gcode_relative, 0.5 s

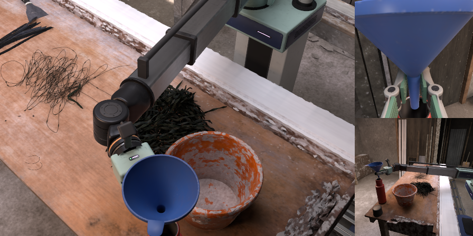R 1026 481 307, 34 94 0, 94 -34 0, 17. Camera 1260 728 906, -50 -46 -73, -67 74 0

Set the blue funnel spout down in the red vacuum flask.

G91 G1 X-1.5 Y-0.1 Z-12.8 A0.0 B0.0 C0.0 S9.4
